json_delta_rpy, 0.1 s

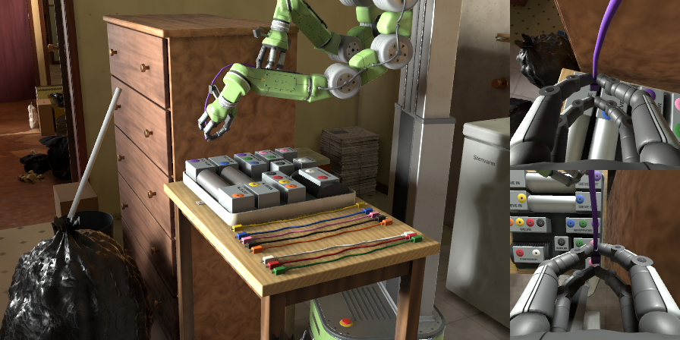R 427 -29 347, 28 12 -95, 39 -92 0, 2, tips 18 -7 146, 18 10 146, -18 4 147, -18 -6 147. L 622 87 183, 35 -55 -76, -85 -53 -1, 2, tips 18 8 146, 18 -10 147, -18 -5 146, -18 5 146. Base. Camera 646 1853 636, -9 -95 -31, -100 9 0

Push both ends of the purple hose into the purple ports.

{"right": {"position": {"x": 2.0, "y": 8.1, "z": -11.8}, "rotation": {"roll": 0.6, "pitch": -1.9, "yaw": -1.5}, "grip": 0.00}, "left": {"position": {"x": 4.7, "y": -0.8, "z": -0.1}, "rotation": {"roll": -0.5, "pitch": -0.3, "yaw": -0.5}, "grip": 0.00}}
